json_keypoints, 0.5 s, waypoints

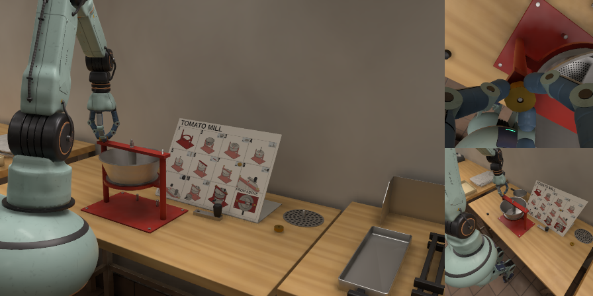R 331 172 241, -1 0 -100, 4 -100 0, 22, tips 0 -18 145, 19 3 146, -12 17 146. Base. Camera -696 -895 616, 83 49 -27, 51 -86 3
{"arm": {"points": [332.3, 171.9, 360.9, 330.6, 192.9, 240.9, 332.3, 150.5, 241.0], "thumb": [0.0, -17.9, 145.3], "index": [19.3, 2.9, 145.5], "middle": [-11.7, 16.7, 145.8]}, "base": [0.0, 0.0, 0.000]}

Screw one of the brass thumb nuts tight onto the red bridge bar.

{"arm": {"points": [331.5, 171.4, 360.8, 329.6, 205.7, 240.8, 331.6, 136.9, 240.8], "thumb": [0.0, -30.7, 146.4], "index": [31.2, 15.4, 145.8], "middle": [-26.6, 16.9, 146.9]}, "base": [-0.1, -0.1, 0.000]}
